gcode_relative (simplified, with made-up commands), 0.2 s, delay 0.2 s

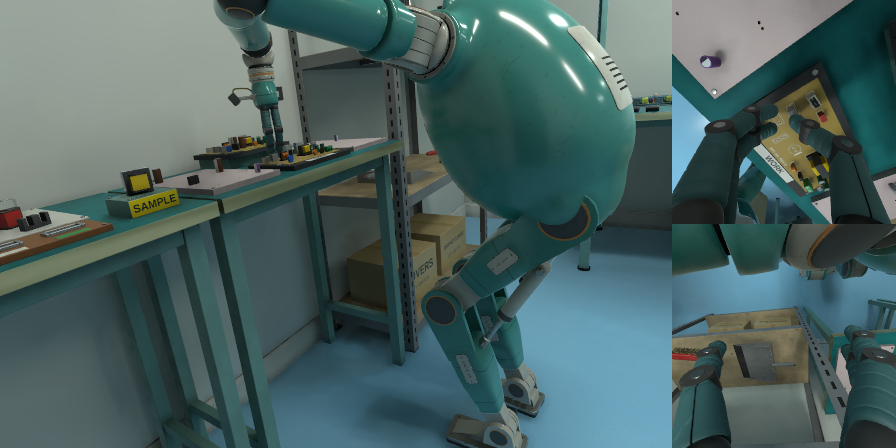R 220 -283 1036, 1 -1 -100, 0 100 -1, 126, tips 0 -75 146, 12 74 147, -12 74 147. L 427 317 856, 1 0 -100, 84 -54 1, 12, tips 0 14 145, 12 -14 146, -12 -15 146. Base. Camera -321 1001 949, 62 -73 -29, -78 -61 -12

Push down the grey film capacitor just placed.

T2 G91 G1 X-0.2 Y0.1 Z-3.8 A0.0 B0.0 C0.0 S11.3
